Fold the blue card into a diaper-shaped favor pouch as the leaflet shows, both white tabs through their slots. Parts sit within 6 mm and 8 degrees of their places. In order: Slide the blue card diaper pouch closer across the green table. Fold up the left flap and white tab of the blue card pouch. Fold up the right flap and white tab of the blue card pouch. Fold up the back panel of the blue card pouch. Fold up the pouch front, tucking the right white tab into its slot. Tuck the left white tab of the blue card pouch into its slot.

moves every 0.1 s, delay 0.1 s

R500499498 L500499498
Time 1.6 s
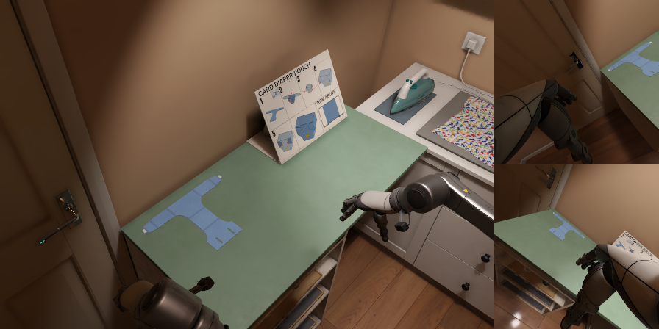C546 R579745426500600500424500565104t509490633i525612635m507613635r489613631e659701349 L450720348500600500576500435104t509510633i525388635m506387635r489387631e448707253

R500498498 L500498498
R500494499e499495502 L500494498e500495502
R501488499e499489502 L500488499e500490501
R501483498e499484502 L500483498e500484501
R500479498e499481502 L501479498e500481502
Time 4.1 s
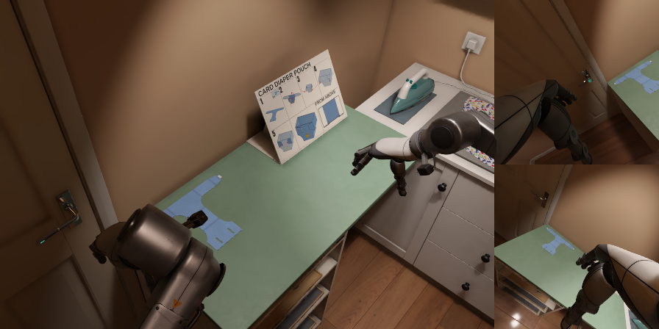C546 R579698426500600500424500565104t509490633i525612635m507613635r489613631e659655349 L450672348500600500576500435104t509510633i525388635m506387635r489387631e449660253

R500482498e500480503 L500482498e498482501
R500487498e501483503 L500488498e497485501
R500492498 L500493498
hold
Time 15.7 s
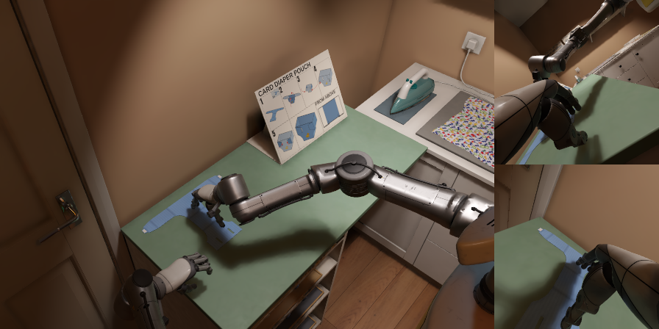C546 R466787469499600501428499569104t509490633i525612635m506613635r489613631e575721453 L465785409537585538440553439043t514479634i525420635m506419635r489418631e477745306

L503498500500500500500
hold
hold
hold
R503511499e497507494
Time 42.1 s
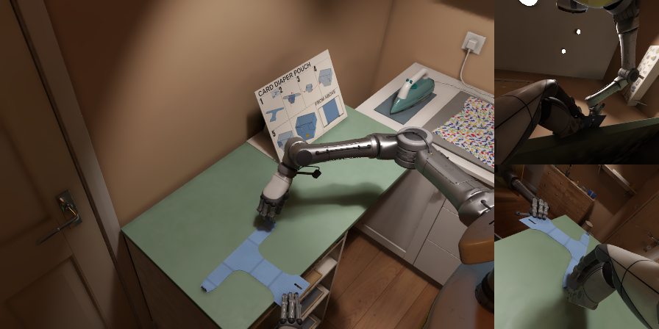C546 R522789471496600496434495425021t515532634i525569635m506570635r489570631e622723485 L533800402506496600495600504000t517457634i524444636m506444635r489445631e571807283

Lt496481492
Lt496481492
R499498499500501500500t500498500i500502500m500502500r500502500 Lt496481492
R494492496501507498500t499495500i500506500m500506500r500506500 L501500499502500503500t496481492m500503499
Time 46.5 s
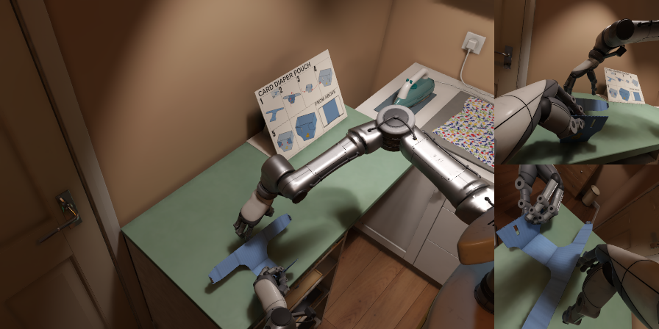C546 R509779452510595528426526438089t510499634i525606635m506602635r489603632e602700477 L523781411535556575571537440000t517457633i526445635m507444635r489444631e476736290

R509499505492490504500i501498501e506507505 L493497507490501490500t494482493m499503499e490416562
R510501503489493504500e516518509 L495498507491501491500t494482493e499428556
R512502500486495505500e519526510 L496498506492500493500t494482493i497512495e505442549
R513503499485499504500i500498500 L497498504493500496500t494482493e507459536
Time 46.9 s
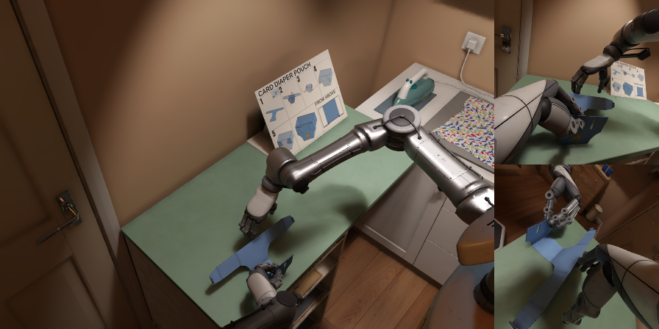C546 R511779453503598518434515426088t510499634i525603636m506602635r489603632e608704480 L519781413544558568575518436000t517457634i525444635m506444635r489444631e471704312

R512504496486501503500 L499499502495500498500t494482493e506476523
R511502493491503500500 L500500501497500498500t494482493r500503499
R510501492495505497500 Lt494482493
R509499492497505497500i500501500 Lt494482493
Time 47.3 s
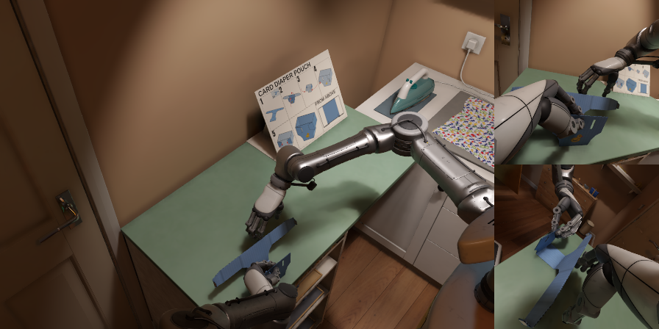C546 R516781452498600500433499425087t510499634i525601636m506602635r489603632e616711483 L518780414547560565576510436000t517457634i524444636m506444635r489445631e473692321

R509500492498504498500 L501499500499500500500t494482493
R506500495499503499500 Lt494482493
Ri499500499 Lt494482493
L502500499t494482493
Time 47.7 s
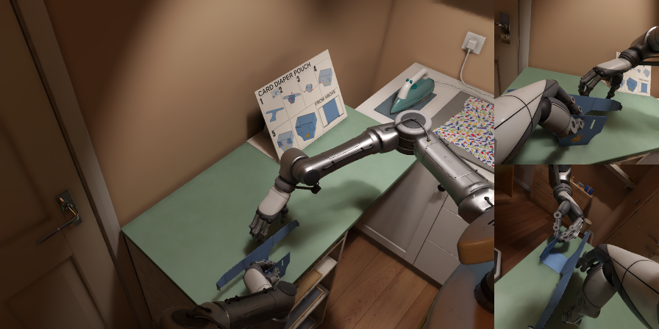C546 R519781449501600496429498430087t510499634i525602636m506602635r489603632e618710484 L518780414547561564576509435000t517457634i524444636m506444635r489445631e474691322

R501499499 Lt494482493
Ri501501500 Lt494482493
R502499499500501500500 Lt493482493
R506499497501508500500 L501499499501500501500t493482493
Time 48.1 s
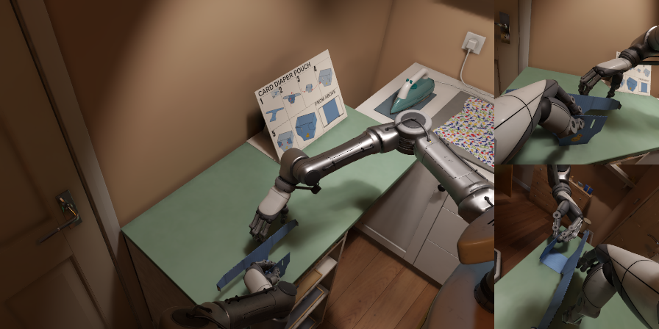C546 R519781449502600496429499430087t510499634i524602635m506602635r489603632e618710484 L518781414547561564576509435000t517457634i524444636m506444635r489445631e474691322

R511499495501515500500 L501499499502500501500t493482493
R515499493501518500500e514485504 L502499498502500501500t493482493
R515499492500518500500e515490504 L503499497502500501500t493482493
R512499492499518500500e512497503 L502499498502500502500t493482493
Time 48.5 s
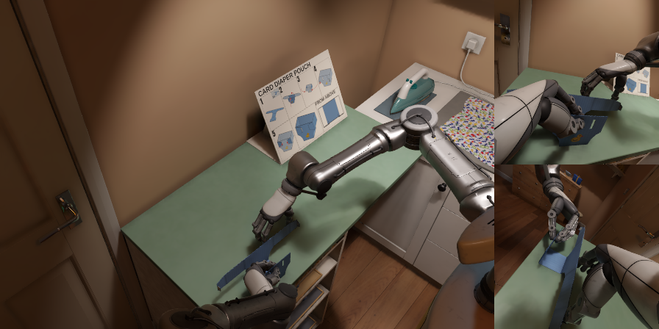C546 R523781447502600497417500444087t510499634i525603635m506602635r489603632e623706486 L518781414547560565576511435000t517457634i524444636m506444635r489445631e473693321

R508500492497518499500 L501499498502500502500t493482493
R506500493496518499500 L502500499502500501500t493482493
R505500493496518499500 L502499499502500501500t493482493
R505500493497518499500 Lt493482493
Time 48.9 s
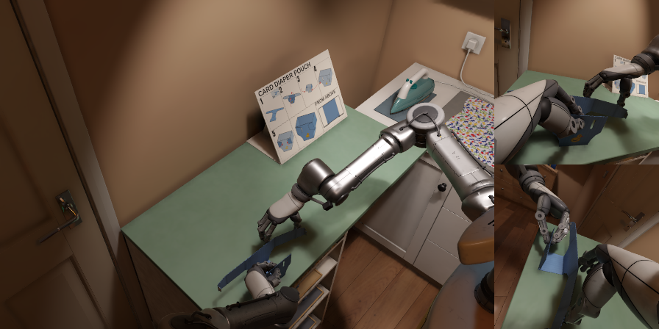C546 R526781444502600494405500467087t510499634i525603635m506602635r489603632e628707487 L519781413546559566575514436000t517457634i524444636m506444635r489445631e473694320

R505499493497518499500 L501499499t493482493m500503498
R504499493497518499500 Lt493482493
R504500492496518499500 Lt493482493
R503500492496518500500 Lt493482493
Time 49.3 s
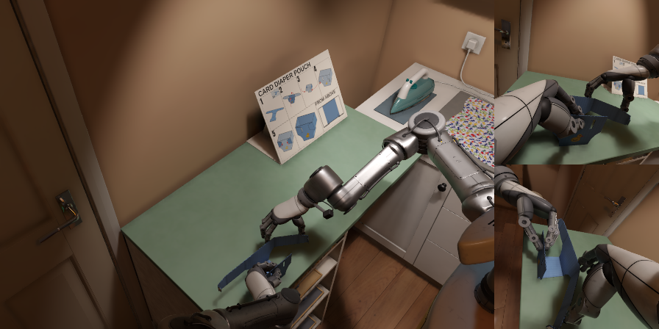C546 R528781441501599489400500493087t510499634i525603635m506602635r489603632e631714488 L519781413545559567575515436000t517457634i524444636m506444635r489445631e473695320

R503500492497518500500 Lt493482493
R502499492497518500500e497515498 Lt493482493
R502500492497518500500e496513498 Lt493482493
R501500492497518501500e494514497 Lt493482493
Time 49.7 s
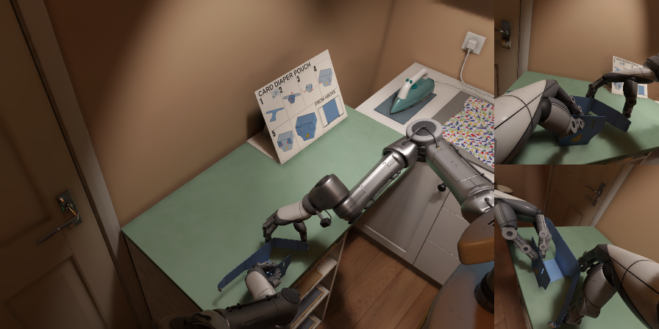C546 R528781438498599484402501520087t510499634i525603635m506602635r489603632e631721487 L519781413545559567575515436000t517457634i524444636m506444635r489445631e473695320

R501500492497518501500 Lt493482493
R500499492497518501500 Lt493482493
R500500492497518501500 Lt493482493m500503499
R499500493497518501500 Lt493482493
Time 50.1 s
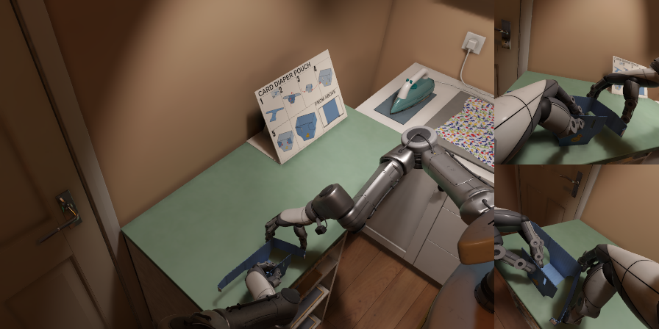C546 R528781435491598480411501545087t510499634i525603635m506602635r489603632e629727485 L519781413545559567575515436000t517457634i524444636m506444635r489445631e473695320

R499500492497518501500 Lt493482493
R499500492497517502500 Lt493482493
R499500493496516503500e489513493 Lt493482493
R498500494494516504500e492515493 Lt493482493
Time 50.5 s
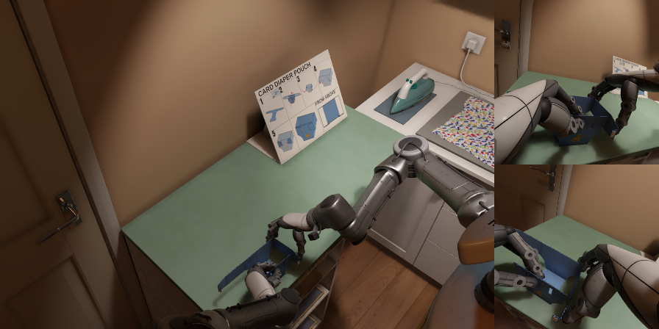C546 R527781432483596478426502567088t510499634i525603635m506602635r489603632e624734483 L519781413545559567575515436000t517457634i524444636m507444635r489445631e473695320

R498500495494516505500e494517493 Lt493482493
R499500496495514505500e495516493 Lt493482493
R499501496497511504500 Lt493482493
R499500497499506502500t500501500 Lt493482493
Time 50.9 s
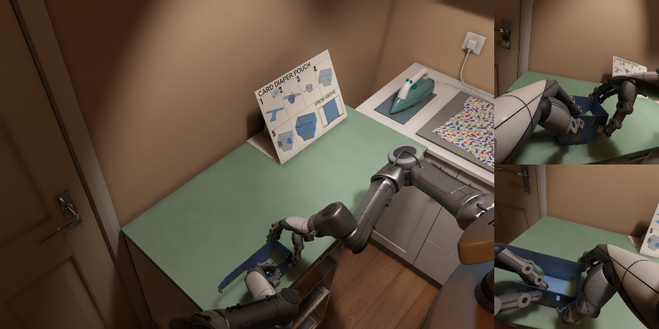C546 R526781430472593475443504582088t510499634i525603635m506602635r489603632e621740480 L519781413545559567575515436000t517457634i524444636m507444635r489445631e473695320

Lt493482493
Lt493482493
Lt493482493
Lt493482493
Lt493482493
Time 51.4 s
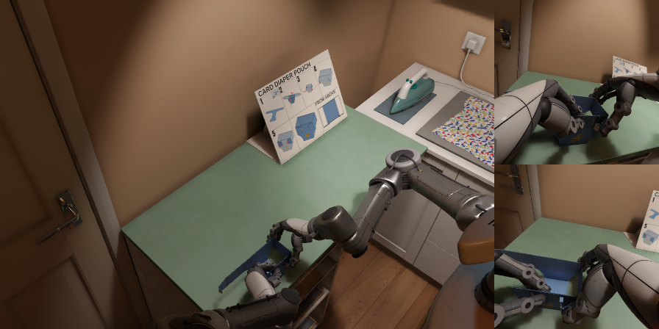C546 R525781430469592476447504585087t510499634i525603635m506602635r489603632e620742479 L519781413545559567575515436000t517456634i524444636m507444635r489445631e473695320

R502499500 Lt493482493
L502499500t493482493
Lt493482493
Lt493482493
L501499500t493482493
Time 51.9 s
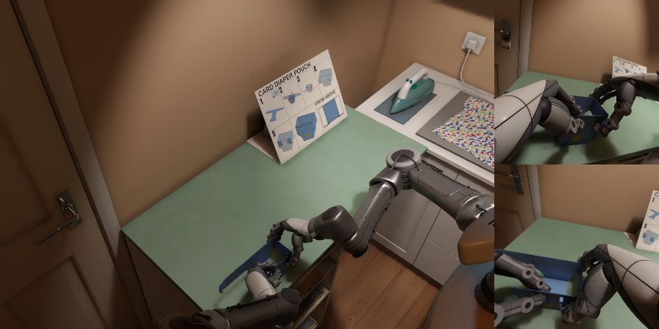C546 R525781430469592476447504585087t510499634i525603635m506602635r489603632e620742479 L519781413545559567575515436000t517457634i524444636m507444635r489445631e473695320

Lt493482493
Lt493482493
R500500500500501500500 Lt493482493
R500500501i500498500r500497500 Lt493482493
R500499501500501500500t500505501i499495501m500498501r500494500 Lt493482493
R500499501t500509501i499493501m500497500r500494500 Lt493482493r500502499
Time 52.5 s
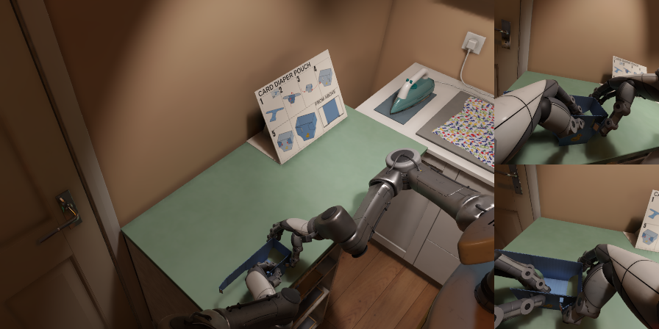C546 R525781430469592476447504585087t510499634i525603635m506602635r489603632e620742479 L519781413545559567575515436000t517456634i524444636m507444635r489445631e473695320

R499499501500501500500t500510501m500497500 Lt493482493
Rt499507500i500495500r500498500 Lt493482493
Rt499504499i500495500m500498500r500498500 Lt493482493
R501499500t498504499i500495500m500497500r500497500 Lt493482493
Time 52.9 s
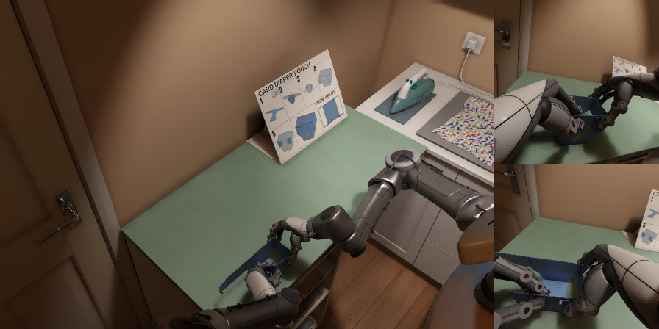C546 R524781431469592477448504586075t511507635i524597636m506599635r489596632e620742479 L519780413545559567575515436000t517457634i524444636m507444635r489445631e473695320

Rt498505500i500494500m500496500r500496500 Lt493482493
Rt499507500i500493500m500496500r500496500 Lt493482493
Rt499508500i500493500m500497500r500497500 Lt493482493
Rt498508500 Lt493482493
Rt498508500i500493500r500499500 Lt493482493m500504498
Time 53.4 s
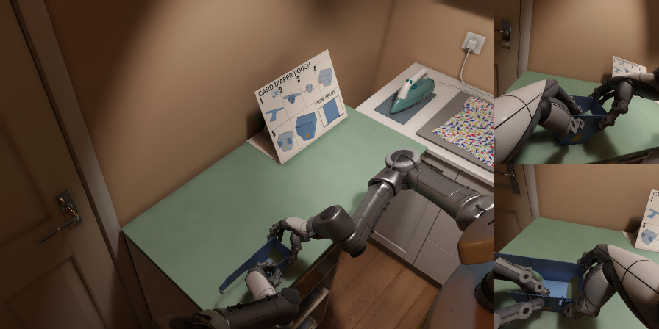C546 R524781431469592477449504586072t511507634i525596635m506595635r489591632e620742479 L519780413545559567575515436000t517457634i524444636m507444635r489445631e473695320

Rt498508499m500498500r500499500 Lt493482493
Rt498508499 Lt495487495i499510496m500503499r500501500
Rt498507499 Lt498495499i500503499m500501500
Rt497507500i499494500m500499500 Lt500501500i499500500m500499500r500499500
Rt497506500 Li499499500
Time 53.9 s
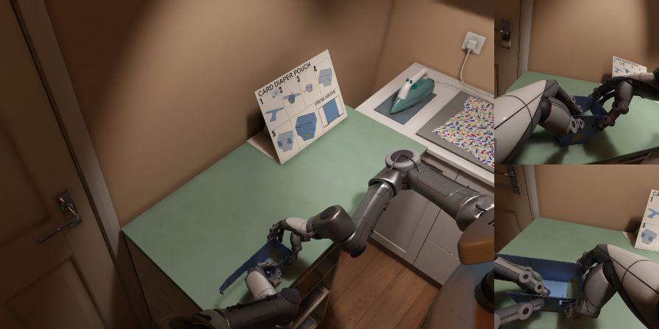C546 R524781431469592477449504586071t512507634i526596635m506594635r489590632e620742479 L519780413545559567575515436000t517458634i525443636m507444635r489445631e473695320

Rt497506500 Li499499500m500499500r500499500
Rt497506500m501500500 Lt500500499i500499500m500498500r500498500
Rt497506500 Lt500502500i500497500m500496500r500496500
Rt497506500 Lt499507500i500493500m500493500r500492500
Rt497506500 Lt499508500r500492500
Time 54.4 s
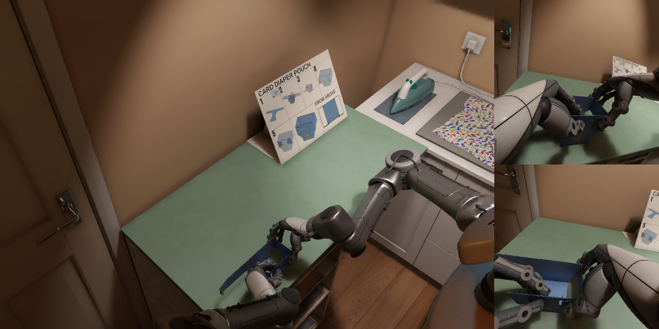C546 R524781431469592477449504586072t511507634i525596635m507594635r489590632e620742479 L519780413545559567575515436004t517460634i524440636m507440635r489441631e473695320

Rt497508500i500494500m500499500r500499500 Lt499505500m500496500
Rt497508500 L501498500t500501500
Rt497508500r500499500 L501493500t500503500i501496499m499496500r500496500
Rt496507499 L501487499t499506500i501493499m499493500r500493500e502486500
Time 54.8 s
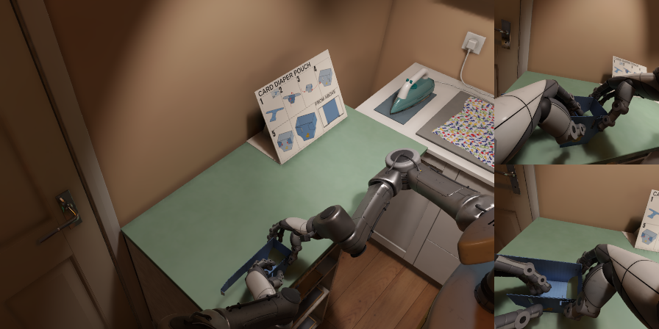C546 R524781431469592477448504586071t511507634i526595635m507594635r489590632e620742479 L519780414545559567575515436015t516466634i524435636m507435635r489435631e473695320

R501499500499500500500t496507499 L502478499499504503500t498509500i500490499m500490500r500490500
R501500500t496507499 L503471499499508506500t498510500i500489500m500489500r500489500
R501500500498500500500t496508500 L503469499498511508500t498511500i500489500m500489500r500489500
Rt496508500 L501471500497513510500t498511500i500490500m500489500r500489500
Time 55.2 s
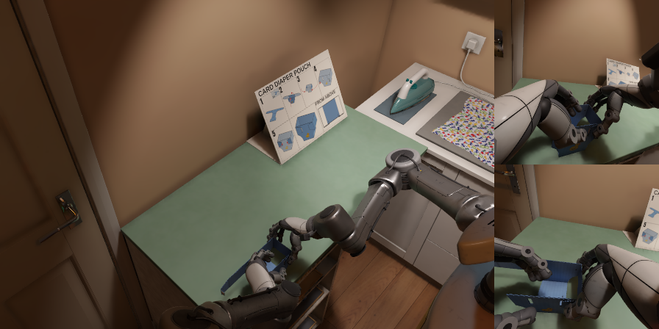C546 R524781431469592476448505585071t511507634i526595635m507594635r489589632e620743479 L520771413547562563569519430038t514477634i525422635m506423635r489422631e474685319

R501500500498500500500t496508500 L497479502497515511500t498511500i500490500m500489500r500489500
Rt496508500 L493487504498515511500t498511500i500490500m500489500r500490500
R501500500499500499500t496507500 L489493503498515510500t498511500i500489500m500490500r500490500
Rt496507500 L486494503497515511500t498510500i500489500m500490500r500490500
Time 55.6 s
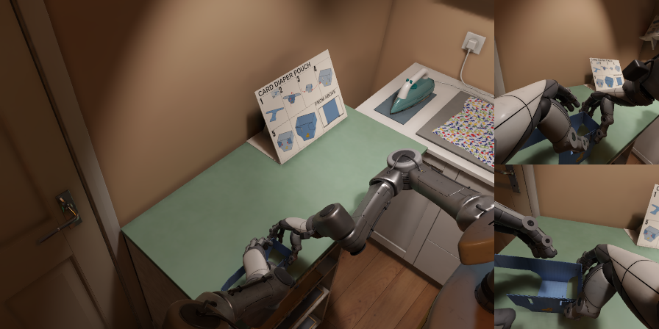C546 R524782431469591473448508585071t511507634i526595635m507594635r489589632e621743479 L518764414548571551550525417066t512491634i525409635m506408635r489408631e478673315

Rt496508500 L484496502497515511500t499509500i500490500m500491500r500490500
Rt496508499 L484497503498514511500t499505500
Rt496508499 L484498503498514511500
Rt496507499 L484498502497514511500
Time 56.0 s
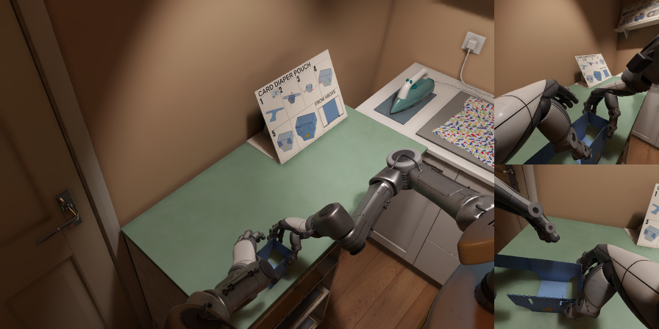C546 R524781431470592473448508585071t511507634i526595635m507594635r489589632e621743479 L511763415546581538526528408087t510501634i525397635m506398635r489397631e479670312

Rt496507500 L484499502497514511500
Rt496507500 L485499502498514511500
Rt496508500 L485500502498514510500
Rt496508500 L485501502498514510500
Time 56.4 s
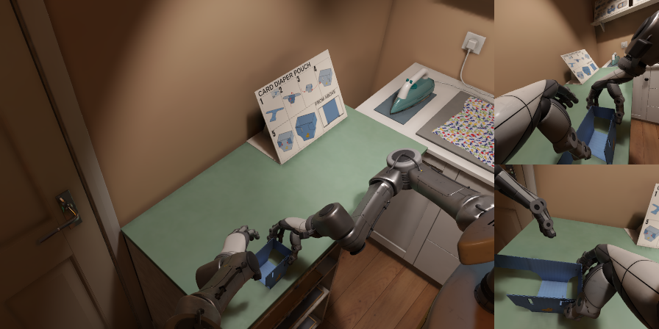C546 R524782431470592473448508585071t511507634i526595635m507594635r489589632e621743479 L504763415540588526505527404088t510501634i525397635m506398635r489397631e478673309

Rt496508500 L485502502498514511500
Rt496507500 L486502502498515511500
Rt496507500 L487503502498515511500
Rt496508500 L487504501498514510500
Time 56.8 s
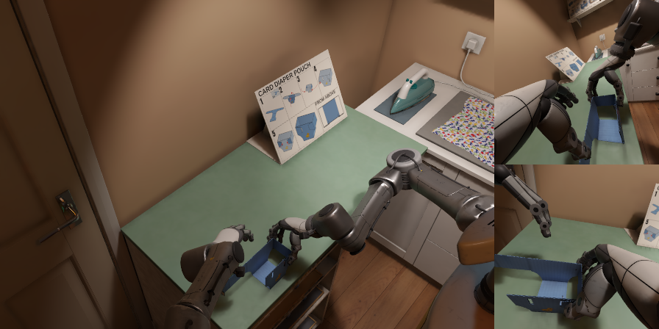C546 R524782431470592473448508585071t511507634i526595635m507594635r489589632e621743479 L496765416529595514477521405088t510501634i525397635m506398635r489397631e475683307

Rt496508499 L487505501497514510500e497511514
Rt496508499 L488506502497514511500e498507517
Rt496507499 L491507502498515511500e499505517
Rt496507500 L494508501498514511500e499506517
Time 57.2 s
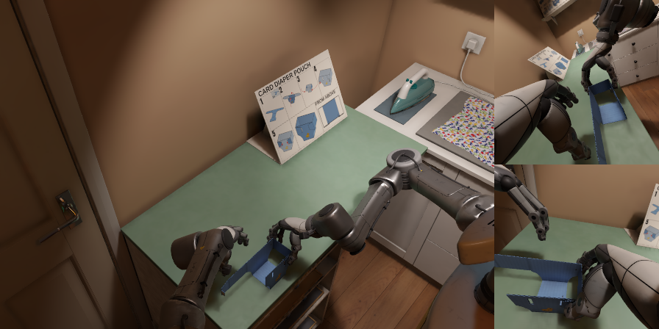C546 R524782431470592473448508585071t511507634i526595635m507594635r489589632e621743479 L490768416516599506455513412088t510501634i525397635m506398635r489397631e474687311

Rt496507500m501499500 L499507501497514511500
Rt496508500 L501505501497513511500
Rt496508500 L502502500498509507500
Rt496508500
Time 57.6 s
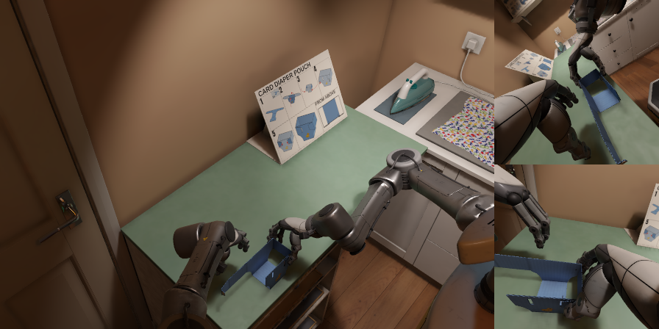C546 R524782431470592473448508585071t511507634i526595635m507594635r489589632e621743479 L488771416502600501437502422088t510501634i525397635m506398635r489397631e474688317

Rt496508500 L501499500
Rt496507500
Rt496507499 L502501499
Rt496508499 L503506497501499500500
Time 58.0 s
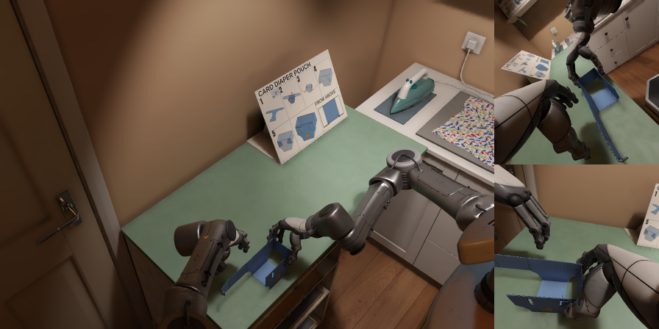C546 R524782431470592473448508585071t511507634i526595635m507594635r489589632e621743479 L488771416501600500436501423088t510501634i525397635m506398635r489397631e474688317

Rt496508499 L505513496501497500500
Rt496507500 L506520494500497500500
Rt496507500 L508523492500496500500e499505502
Rt496507500 L508516491500490500500e502492502
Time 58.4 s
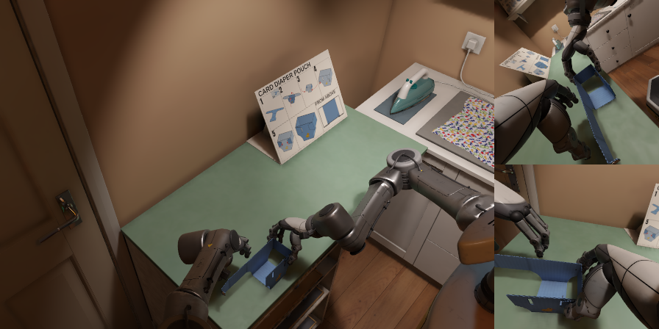C546 R524781431470592473448508585071t511507634i526595635m507594635r489589632e621743479 L489777415501600501438501421088t510501634i525397635m506398635r489397631e473690317

Rt496508500 L509506491499484499500
Rt496508500 L509499492498482498500
Rt496508500 L508498494498482498500
Rt496508500 L507499495499483498500e511469514
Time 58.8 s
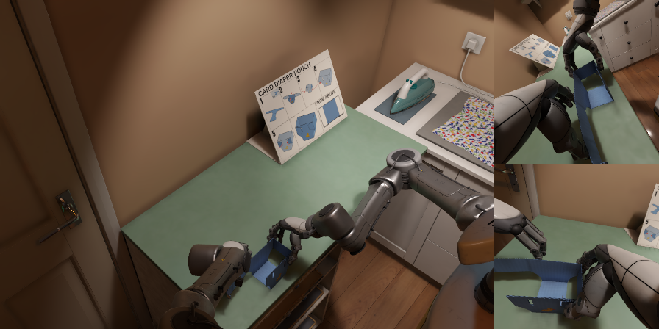C546 R524781431470592473448508585071t511507634i526595635m507594635r489589632e621743479 L493781411504600499458501409088t510501634i525397635m506398635r489397631e475682317

Rt496508500 L506499496499485497500e506484506
Rt496508499 L509500495499486496500e495511488
Rt496508499 L510501495499484497500e487535472
Rt496507499 L509500495500482497500
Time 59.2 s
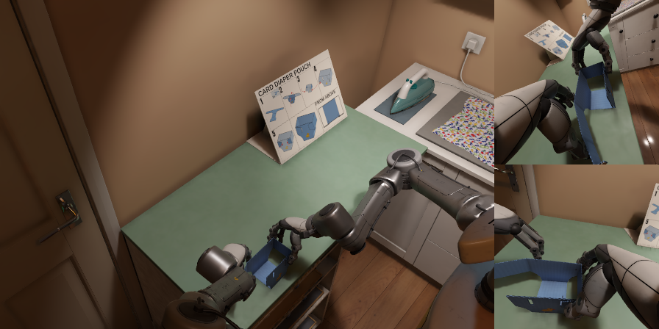C546 R525782431470591473448508585071t511507634i526595635m508594635r489589632e621743479 L495781409508600498479500402088t510501634i525397635m506398635r489397631e477676317

Rt496507500 L507499496500481496500
Rt496508500 L507499497500481496500
Rt496508500 L508500498500481497500
Rt496508500 L508500498501481497500
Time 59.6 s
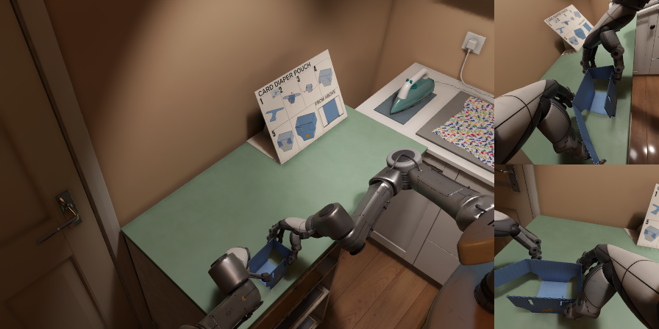C546 R524781431470592473448508585071t511507634i526595635m508594635r489589632e621743479 L498781408513599500506499400088t510501634i525397635m506398635r489397631e473691306

Rt496508500 L508499499501481496500
Rt496508500 L509499499501481496500
Rt496508500 L509500500501481497500
Rt496508499 L509500500501482497500
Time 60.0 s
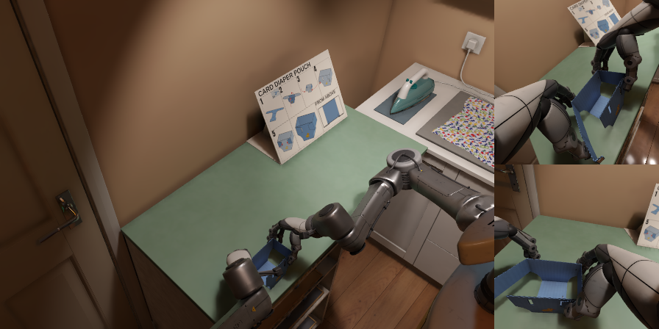C546 R524782431470592473448508585071t511507634i526595635m508594635r489589632e621743479 L501781408518598505534499406088t510501634i525397635m506398635r489397631e472701302

Rt496507499 L509500501501482497500e498512506
Rt496507499 L508499501501481497500
Rt496507500 L509499502501481497500
Rt496508500 L508500502502482497500
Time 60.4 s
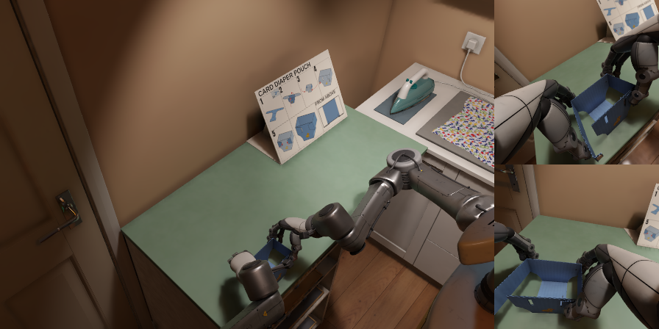C546 R524782431470592473448508585071t511507634i526595635m508594635r489589632e621743479 L504781408520597511555498416088t510501634i525397635m506398635r489397631e471706303

Rt496508500 L508501502503483496500
Rt496508500 L507500502504483495500
Rt496507500 L506500502505483494500
Rt496507500 L506500503506484494500e501514508
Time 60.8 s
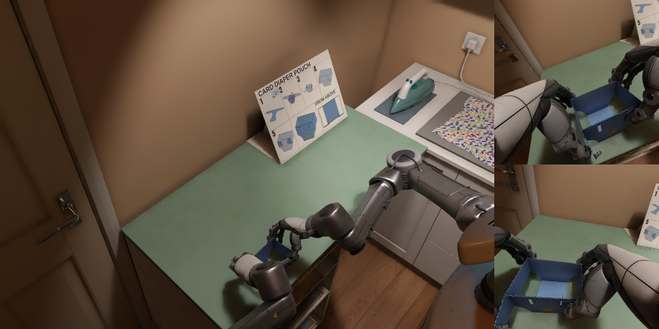C546 R524782431470592473448508585071t511507634i526595635m508594635r489589632e621743479 L507781410522595522577497436088t510501634i525397635m506398635r489397631e471713307

Rt496508500 L505500502505487496500t500499500e501511508
Rt496508500 L504500502503491498500e501511507
Rt496507499 L503500501501495499500e500506504
Rt496507499
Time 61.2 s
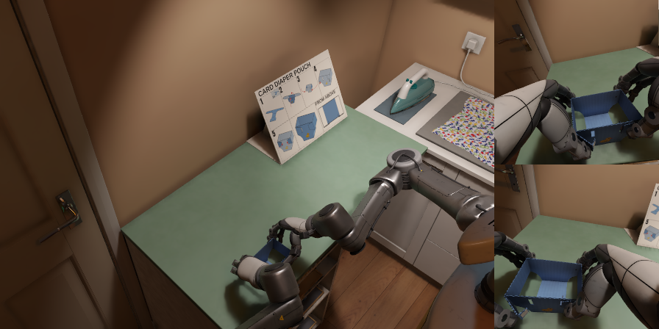C546 R524782431470592473448508585071t511507634i526595635m508594635r489589632e621743479 L509781411523592532586496450087t510501634i525397635m506398635r489397631e471718309

Rt496507499
Rt496507500 Lt500500499
Rt496507500
Rt496508500 L501499501
Rt496508500 L500499501500499500500t500497500i500502500r500503500
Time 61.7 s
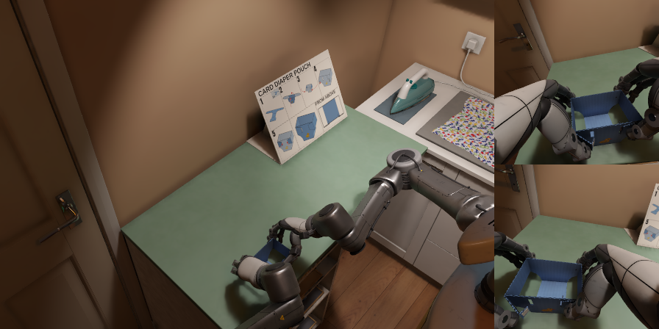C546 R524782431470592473448508585071t511507634i526595635m508594635r489589632e621743479 L509781411523592532587496450087t510501633i525397635m506398635r489397631e471719309

Rt496507500 L500499501t500493501i500504501m500502500r500507500
Rt496507500 L499499501500499500500t500489501i500506501m500503500
Rt496507500 L499499501500499500500t500487501i500507501m500504500
Rt496508499 Lt500491500
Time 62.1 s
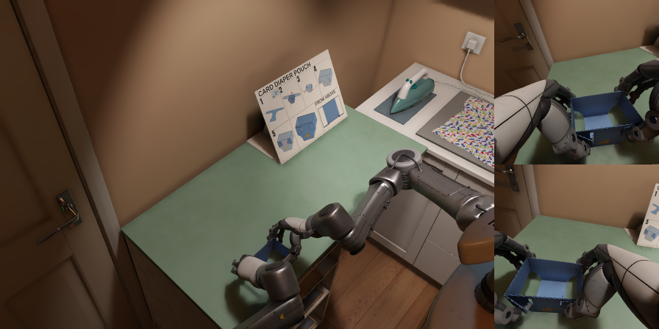C546 R524782431470592473448508585071t511507634i526595635m508594635r489589632e621743479 L508781412523592532587496451080t511496634i525401636m506399635r489403631e471719310

Rt496507499 Lt499491500i500507500m500504500r500503500
Rt496507499 L501500500t499492500i499508500m500504500r500504500
Rt496507500 Lt499491500i499508500m500504500r500504500
Rt496507500 L501499500t499490500
